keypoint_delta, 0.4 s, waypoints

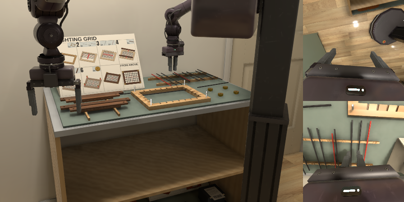R 113 374 1628, 0 100 0, -87 0 -50, 19. L -268 301 809, 0 100 0, 99 0 12, 110. Base. Camera 463, 0 32 95, 100 0 0

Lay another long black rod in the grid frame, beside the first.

R502515518502500497497500506 L500500500500500500500500500 B500500500
